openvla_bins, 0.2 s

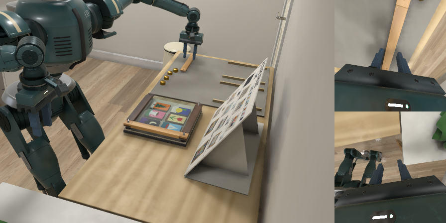R -329 39 935, -5 85 52, -25 49 -84, 40. L 112 -280 1797, -7 86 50, -96 -20 21, 37. Base. Camera 1504, 7 -86 -51

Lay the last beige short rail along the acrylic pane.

128 128 128 128 128 128 93 127 138 134 130 130 129 85 128 128 128
